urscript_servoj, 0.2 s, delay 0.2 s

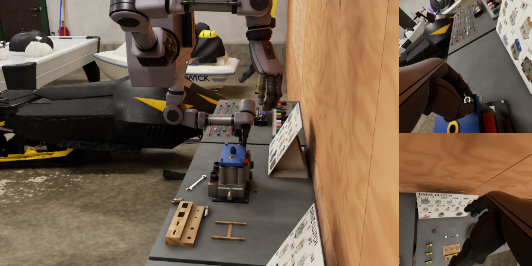R joints 1 118 97 -71 82 -137, 377 -456 1452, -40 23 -89, 71 -54 -46, 96, tips 15 -12 123, 26 105 124, 5 106 125, -16 106 122, -40 102 103. L joints -13 0 104 -35 -102 105, 278 374 991, 0 -1 -100, 33 -94 1, 6, tips 14 -35 124, 21 -57 125, 5 -53 124, -11 -40 61, -27 -37 55. Torso joints 698. Base. Camera 432 -1629 1753, -17 93 -33, 99 17 -2
servoj([0.0120, 2.0644, 1.6961, -1.2308, 1.4312, -2.3974]) # right
rq_move(0) # right
set_thumb([0.015, -0.012, 0.123]) # right
set_index([0.026, 0.105, 0.124]) # right
set_middle([0.005, 0.106, 0.125]) # right
set_ring([-0.016, 0.106, 0.122]) # right
set_little([-0.040, 0.102, 0.103]) # right
servoj([-0.2310, -0.0033, 1.8132, -0.6146, -1.7828, 1.8343]) # left
rq_move(240) # left
set_thumb([0.014, -0.035, 0.124]) # left
set_index([0.021, -0.057, 0.125]) # left
set_middle([0.005, -0.053, 0.124]) # left
set_ring([-0.011, -0.040, 0.061]) # left
set_little([-0.027, -0.037, 0.055]) # left
set_torso([0.698])
set_base([0.000, 0.000, 0.0000])

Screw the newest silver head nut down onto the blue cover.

servoj([0.0109, 2.0650, 1.6973, -1.2299, 1.4293, -2.3959]) # right
servoj([-0.5110, 0.0968, 2.0067, -0.5050, -1.1955, 1.1766]) # left
rq_move(255) # left
set_thumb([0.016, -0.050, 0.119]) # left
set_index([0.020, -0.050, 0.123]) # left
set_middle([0.005, -0.049, 0.122]) # left
set_ring([-0.011, -0.040, 0.058]) # left
set_little([-0.027, -0.038, 0.053]) # left
